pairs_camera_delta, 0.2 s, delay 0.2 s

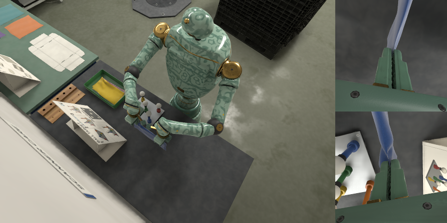R -189 65 1123, -4 47 88, -58 70 -40, 2. L -27 173 1071, -4 49 87, 59 -70 42, 2. Base. Camera 1227, 4 -47 -88

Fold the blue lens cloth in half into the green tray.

R: position x=+0 y=+0 z=+0 grip=-1 | L: position x=+0 y=+0 z=+0 grip=-1 | base forward=+1 left=-119 turn_left=+0.0
